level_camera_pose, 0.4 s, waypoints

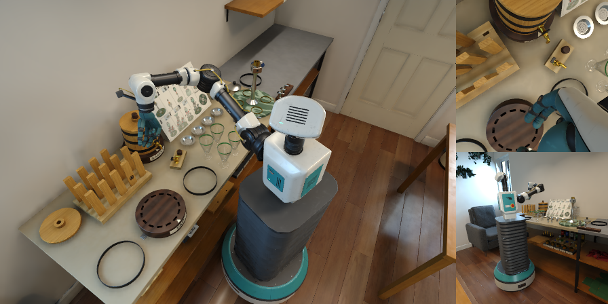R -320 751 727, -14 63 -77, 16 78 61, 34, tips 15 23 124, 24 71 125, 6 71 125, -10 40 66, -22 39 60. Base. Camera 1857, 2 74 68, 100 -3 0
R420688432486563423516578561034t500500500i500500500m500500500r500500500l500500500 B500500500

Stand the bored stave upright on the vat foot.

R414685424469574440550566556034l500500499
